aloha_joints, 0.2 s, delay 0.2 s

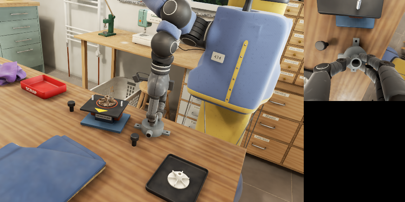R joints 127 25 -121 115 -65 26 -24, 667 -79 858, -4 -2 -100, -94 -35 4, 18, tips 0 -20 176, 15 21 178, -15 20 178. Torso joints 460. Camera 1272 257 1285, -77 -45 -46, -55 83 11
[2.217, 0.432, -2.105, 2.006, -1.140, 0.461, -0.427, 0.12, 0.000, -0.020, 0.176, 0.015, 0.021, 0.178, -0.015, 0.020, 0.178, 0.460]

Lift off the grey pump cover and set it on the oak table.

[2.216, 0.433, -2.105, 2.007, -1.139, 0.458, -0.427, 0.15, 0.000, -0.024, 0.176, 0.015, 0.024, 0.178, -0.015, 0.023, 0.178, 0.460]
